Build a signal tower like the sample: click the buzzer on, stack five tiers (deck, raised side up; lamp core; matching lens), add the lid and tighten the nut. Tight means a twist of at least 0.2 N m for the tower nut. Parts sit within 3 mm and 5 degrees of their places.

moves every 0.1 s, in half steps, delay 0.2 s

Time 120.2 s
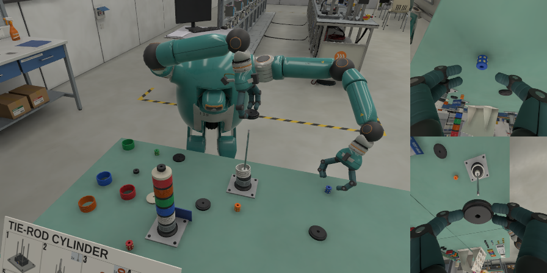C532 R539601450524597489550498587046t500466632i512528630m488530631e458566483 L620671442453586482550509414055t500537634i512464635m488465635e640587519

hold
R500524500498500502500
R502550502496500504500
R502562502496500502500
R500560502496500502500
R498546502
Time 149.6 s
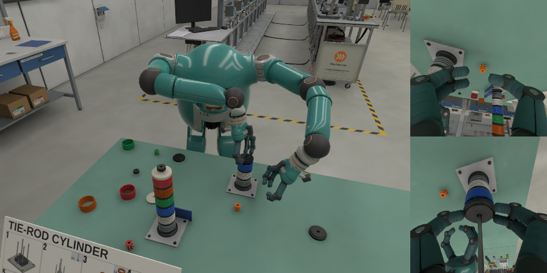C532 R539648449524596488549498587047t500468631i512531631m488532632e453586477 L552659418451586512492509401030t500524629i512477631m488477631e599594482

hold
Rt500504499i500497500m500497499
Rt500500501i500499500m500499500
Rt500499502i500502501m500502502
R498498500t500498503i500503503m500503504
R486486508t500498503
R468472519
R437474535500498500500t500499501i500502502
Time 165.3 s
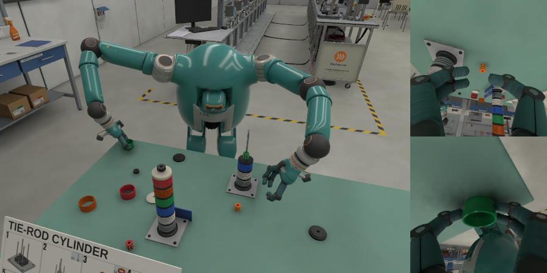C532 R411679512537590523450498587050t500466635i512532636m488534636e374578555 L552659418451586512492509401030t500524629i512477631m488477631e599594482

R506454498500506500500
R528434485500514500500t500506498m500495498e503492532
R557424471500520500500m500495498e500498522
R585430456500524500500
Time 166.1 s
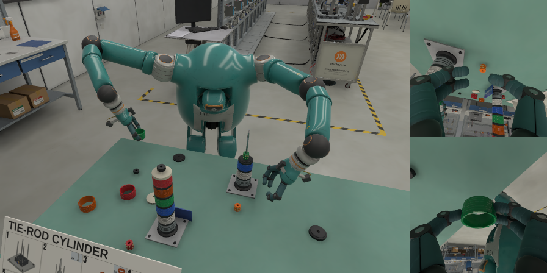C532 R431657503540590515469498595049t500466634i512531634m488533634e374576557 L552659418451586512492509401030t500524629i512477631m488477631e599594482

R611446444500526498500
R611446446500526500500
R611444446500526500500e534498397
R611444446500526498500e546490397
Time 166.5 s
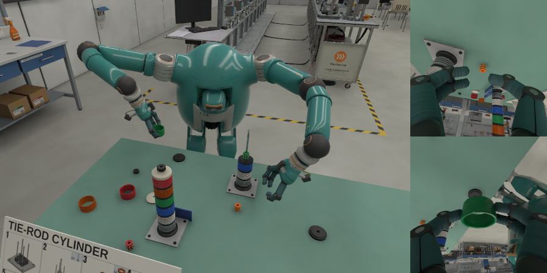C532 R458643489542591507489498599049t500466633i512531633m488533634e377579534 L552659418451586512492509401030t500524629i512477631m488477631e599594482

R611444446498526498500e560482399
R611446446498526500500
R611444448500526500500
R611444446500526498500
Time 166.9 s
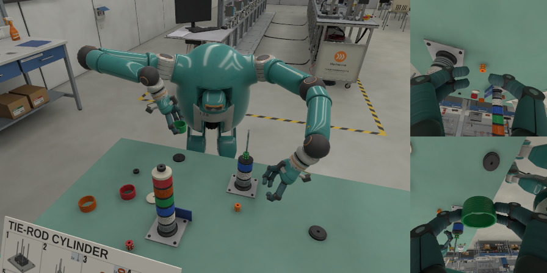C532 R479633479542591499505498600049t500466633i512531633m488533634e386577517 L552659418451586512492509401030t500524629i512477631m488477631e599594482

R609444446498526498500
R609444448498526500500
R611444448498526500500e613458448
R611446448498524500500t500506499i500495498m500494498e615458460
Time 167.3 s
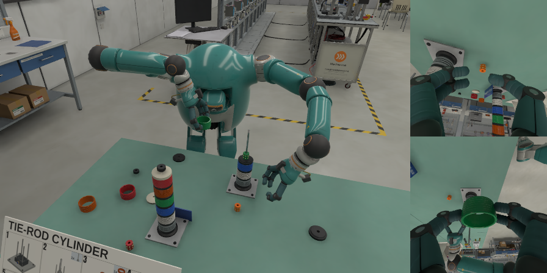C532 R506619466541591491527498596049t500466633i512531633m488533634e411569494 L552659418451586512492509401030t500524629i512477631m488477631e599594482

R609448446498524500500e617462469
R609462446498526500500
R603490450498524500500
R565550467498514498500
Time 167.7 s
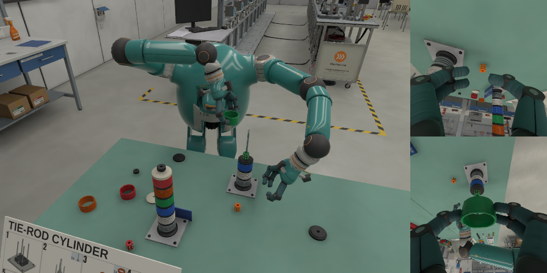C532 R527609456538591484542498591049t500466634i512531632m488532633e430563488 L552659418451586512492509401030t500524629i512477631m488477631e599594482

R524606485
R500630494
R498622500
R502594500500500500500
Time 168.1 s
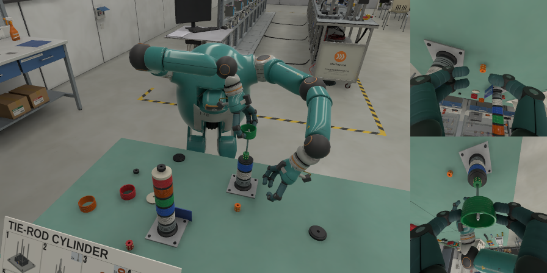C532 R539623450537591481550498587049t500465634i512531632m488532633e446566483 L553659418451586512492509401030t500524629i512477631m488477631e599594482

R502564500
R500532498
R500510500
hold
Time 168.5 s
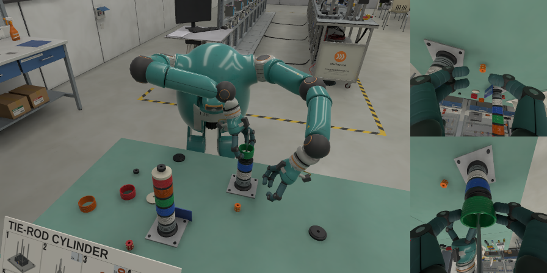C532 R539641450537591481550498587049t500465634i512531632m488532633e446576480 L553659418451586512492509401030t500524629i512477631m488477631e599594482

hold
R502506500498500500500e504492502
R502512498496500500500e506498500
R500514498496500502500e502500500
R500514500
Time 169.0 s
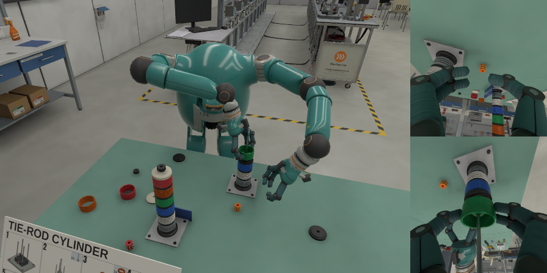C532 R540642450537591480550499587049t500465634i512531632m488532633e446576480 L552659418451586512492509401030t500524629i512477631m488477631e599594482

R500506500
R500504500
hold
R500502500
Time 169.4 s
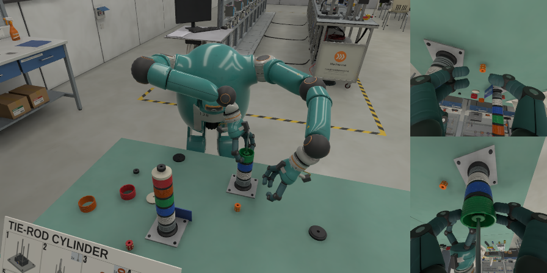C532 R540645450536591479550501587049t500465634i512531632m488532633e447576480 L552659418451586512492509401030t500524629i512477631m488477631e599594482

hold
hold
R500498500t500505498i500497498m500497499 L474508501500502500500t500498500i500501500m500501500
Rt500502500i500499500m500499500 L444518501500506500500
Rt500499501i500501501m500501501 L416532502500510500500
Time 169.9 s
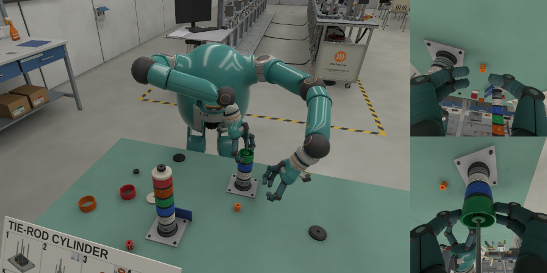C532 R540645450536591479550501587049t500465634i512531632m488532633e447576480 L552659418451586512492509401030t500524629i512477631m488477631e598594482

R496496500t500497503i500502504m500502503 L406542502500510500500
R486484508t500497504i500503505m500503505 L430548503500508500500
R468472519t500496506i500504507m500504507 L464544501500506500500
R439474537500496500500i500505506m500504506 L488526500
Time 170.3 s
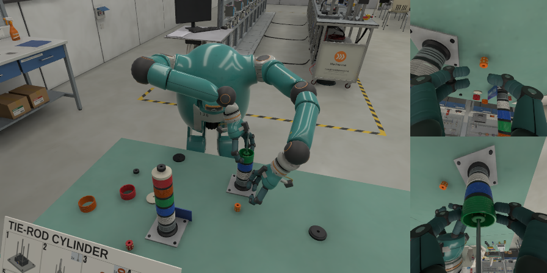C532 R539644450536591479550501587054t500463636i512533635m488535635e446575480 L534667418452586516485509402027t500523629i512478631m488478631e586600478

R411488554502492500500i500504504 L496510500
R395504564502478504500i500503502m500502501
R387520568502460506500e389506538
R387530570502452508500t500500499
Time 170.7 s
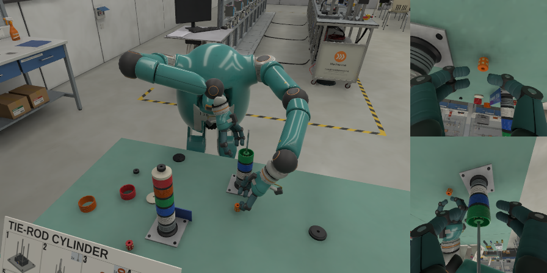C532 R527640457537591479548501588062t500460641i512539641m488539642e433572483 L532671418452586516483509402027t500523629i512478631m488478631e583603478

R388532572502450508500t500499500
R388534572502450510500t500499500
R387534570502452510500
R393544568502448510500
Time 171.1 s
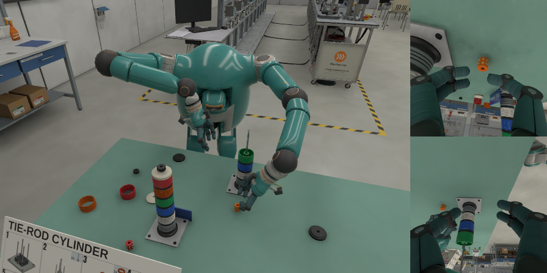C532 R499646474537593493513503599064t500459641i512540642m488540642e404576496 L532672418452586516483509402027t500523629i512478631m488478631e583603478

R401558562502446510500e437518557
R423582550502446510500
R447596533502448510500
R472586517502460508500
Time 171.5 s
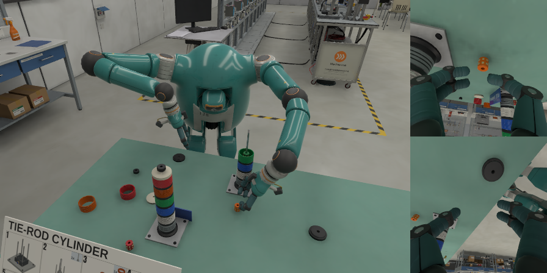C532 R477657488531595506474502597064t500459641i512540642m488540642e391581508 L532671418452586516483509402027t500523629i512478631m488478631e583603478

R490562506502474504500
R498532502500488502500
hold
hold
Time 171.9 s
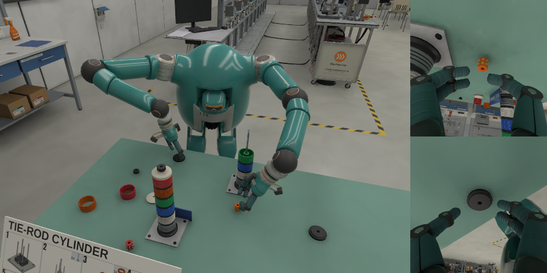C532 R472673492524596514451500587064t500459641i512540642m488540642e392587505 L532671418452586516483509402027t500523629i512478631m488478631e583603478

hold
R500514500t500502497i500496494m500496494
R500526502t500504493i500496493m500495493
R500528502t500505496i500499500m500498500
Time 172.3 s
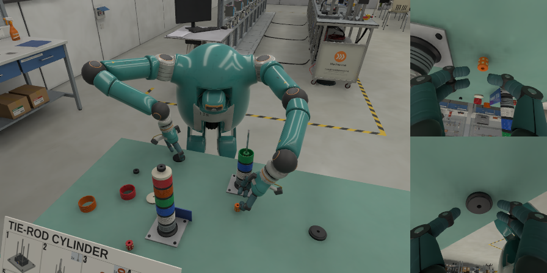C532 R472674492524596514450500586064t500459641i512540642m488540642e392588504 L532671418452586516483509402027t500523629i512478631m488478631e583603478

R500524502t500512497i500493500m500493500
R500518500t500500498i500499498m500499498
R500514500t500503501i500495499m500496498
R500512498t500502501i500494498m500496497e506502496
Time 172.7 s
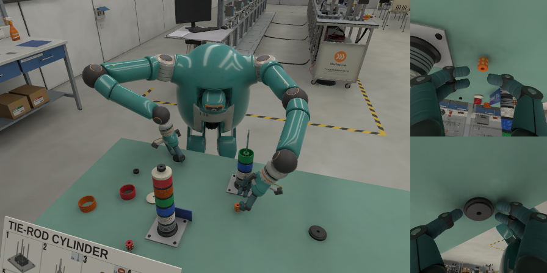C532 R472679492523596514450499586050t500468636i512536637m488534638e393591503 L532671418452586516483509402027t500523629i512478631m488478631e583603478

Rt500505500i500493499m500495498
Rt500495498i500501500m500503499
Rt500494498i500504501m500504500
R498506500500500500500t500497498i500503500m500503500
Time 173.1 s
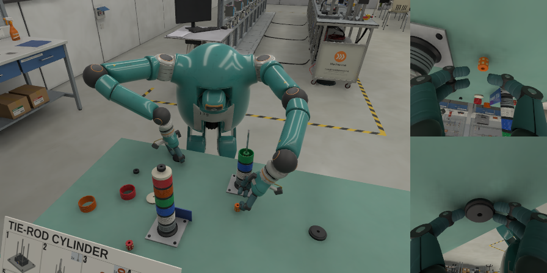C532 R472680492523596514450500586047t500468635i512532634m488532635e393591502 L532671418452586516483509402027t500523629i512478631m488478631e583603478

R498506500t500504498i500499500m500498499
Rt500506498i500498499m500496498
Rt500506498m500495498
Rt500502499i500499500m500498499
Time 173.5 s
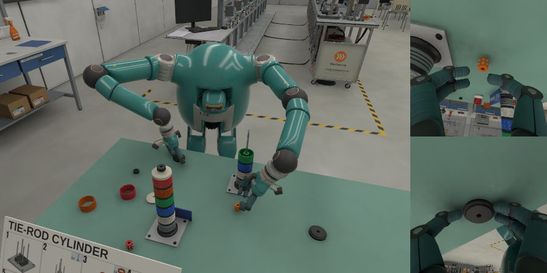C532 R472680492523596514450499587051t500465633i512531632m488534635e393591502 L532671418452586516483509402027t500523629i512478631m488478631e583603478

R498502498i500499500
Rm500499499
Rt500502499i500499499
hold
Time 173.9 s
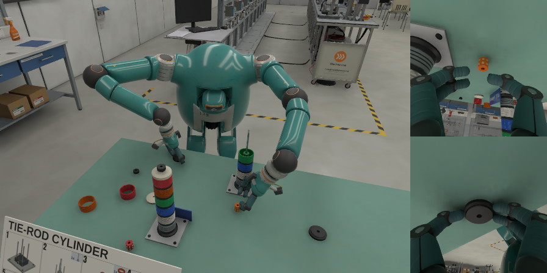C532 R472680492523596514450499587047t500467631i512531632m488532633e393591502 L532671418452586516483509402027t500523629i512478631m488478631e583603478

Rm500498499
Rt500502498i500498498m500497498
hold
Rt500502499i500498499
hold
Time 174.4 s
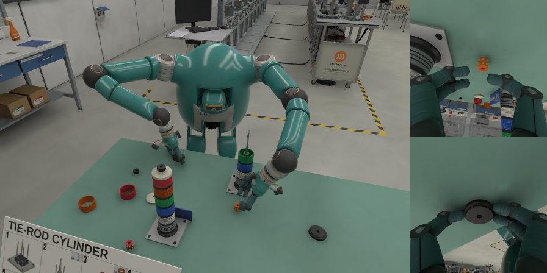C532 R472681492523596514450500586047t500468630i512530630m488532632e393591502 L532671418452586516483509402027t500523629i512478631m488478631e583603478

Rt500504499
R500498500
Ri500497499m500496498
Rt500505498i500496499m500495498
R500498500t500506498
Ri500495499m500494498
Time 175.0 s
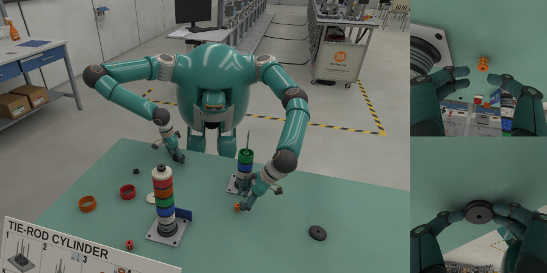C532 R472680492524596514450500587046t500468630i512530630m488532632e393591502 L532671418452586516483509402027t500523629i512478631m488478631e583603478

R500496500t500507498
R500494500
R500490500
R500476500500502500500
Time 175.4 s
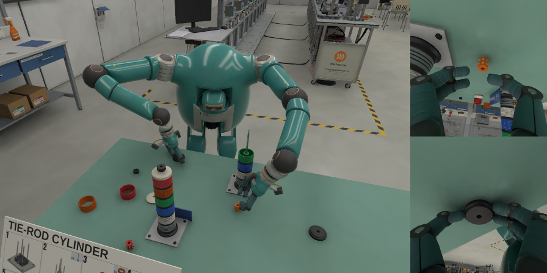C532 R472680492523596514450500586046t500468630i512530630m488532632e393591503 L532671418452586516483509402027t500523629i512478631m488478631e583603478

R504458498500506500500
R518432490500516500500
R534412481502526500500
R553408467502532500500e530456479
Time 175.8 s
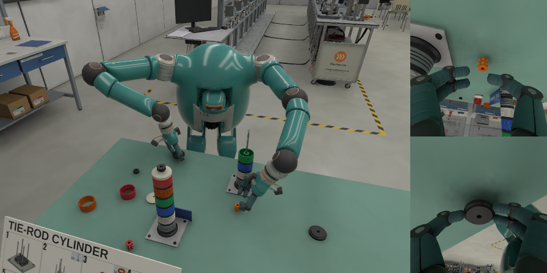C532 R472675492524596513452500588046t500468630i512530630m488532632e392588504 L532671418452586516483509402027t500523629i512478631m488478631e583603478

R571414454500532500500e551456465
R579416450500532500500e561460459
R579416450500534500500e561462463
R577416450500534500500e565458467
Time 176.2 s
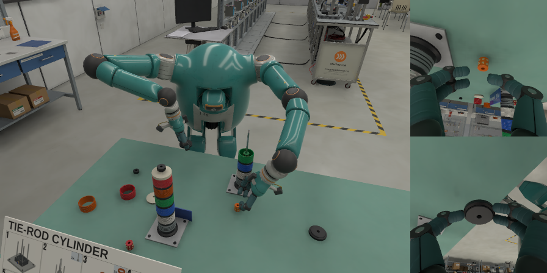C532 R485653484526596508474499597046t500468630i512530630m488532632e401577498 L532671418452586516483509402027t500523629i512478631m488478631e583603478

R577416452500532500500e571456470
R577416452500532500500e575456474
R577418450500534500500e576460478
R579414450500534500500e580456484
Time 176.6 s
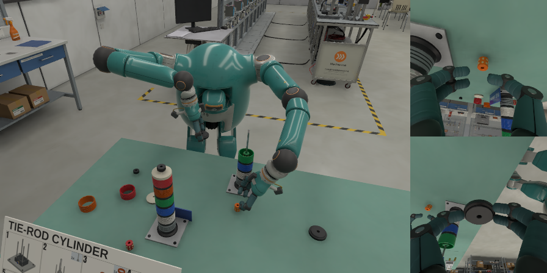C532 R500637474527596502496499600046t500468630i512530630m488532632e412570493 L532671418452586516483509402027t500523629i512478631m488478631e583603478

R577416452500532500500
R577414450498532500500
R577416450498532500500
R577426452500532500500
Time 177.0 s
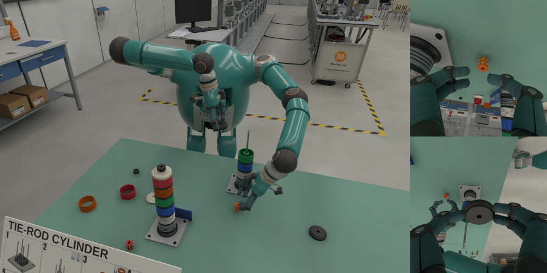C532 R519617463526597496524498597046t500468630i512530630m488532632e435559489 L532671418452586516483509402027t500523629i512478631m488478631e583603478

R575442454500530500500
R561464461498524500500
R543486471498516498500
R522496484498508498500
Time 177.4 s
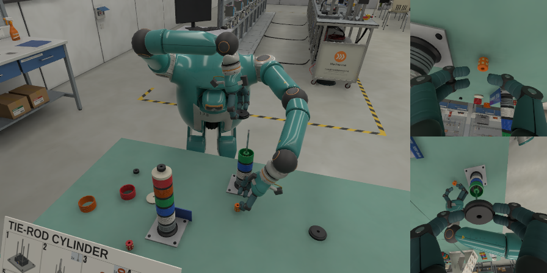C532 R533603454524597492543497590046t500468630i512530630m488532632e451555489 L532671418452586516483509402027t500523629i512478631m488478631e583603478

hold
hold
hold
hold
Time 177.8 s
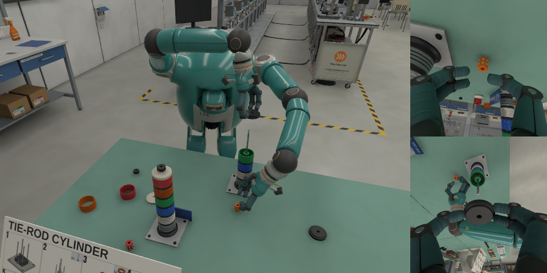C532 R539601450523597489550498587046t500468630i512530630m488532632e459555489 L532671418452586516483509402027t500523629i512478631m488478631e583603478

hold
hold
R498528500498500500500
R498554502498500502500
R498564502
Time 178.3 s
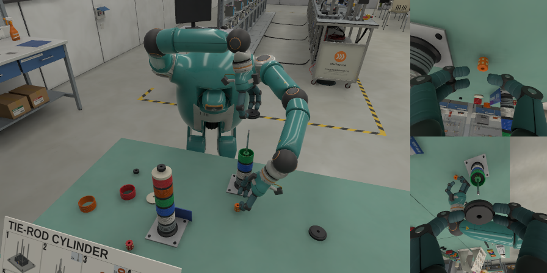C532 R539602450524597489550498587046t500468630i512530630m488532632e459555489 L532671418452586516483509402027t500523629i512478631m488478631e583603478

R498560500498500502500
R498548500
R498540500
R500556500e498516492
